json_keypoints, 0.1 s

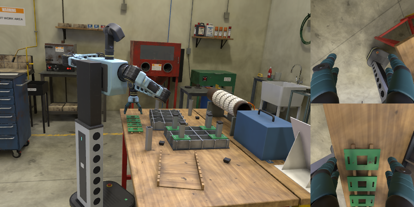R 276 4 57, 0 0 -100, 84 -55 0, 112, tips 19 -65 131, 19 66 131, -19 66 131, -19 -66 131. L 272 509 232, 0 0 -100, 41 -91 0, 112, tips 19 66 131, 19 -66 131, -19 -66 131, -19 66 131. Base. Camera -868 -1456 619, 67 70 -25, 74 -68 6
{"right": {"points": [276.0, 4.3, 177.0, 221.3, 40.0, 56.7, 331.3, -32.4, 57.3], "thumb": [18.6, -65.4, 130.9], "index": [18.6, 65.5, 131.3], "middle": [-18.6, 65.5, 131.2], "ring": [-18.6, -65.5, 131.0]}, "left": {"points": [272.4, 508.7, 351.9, 299.0, 448.5, 231.9, 245.5, 568.8, 231.9], "thumb": [18.6, 66.1, 131.1], "index": [18.6, -66.1, 131.0], "middle": [-18.6, -66.1, 131.0], "ring": [-18.6, 66.1, 131.0]}, "base": [0.0, 0.0, 0.000]}

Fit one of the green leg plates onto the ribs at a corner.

{"right": {"points": [276.4, 4.8, 173.2, 221.7, 40.8, 53.0, 331.5, -32.0, 53.4], "thumb": [18.6, -64.7, 130.9], "index": [18.6, 65.4, 131.4], "middle": [-18.6, 65.4, 131.3], "ring": [-18.6, -65.4, 131.1]}, "left": {"points": [272.3, 508.8, 351.9, 298.9, 448.6, 231.9, 245.4, 568.9, 231.9]}}
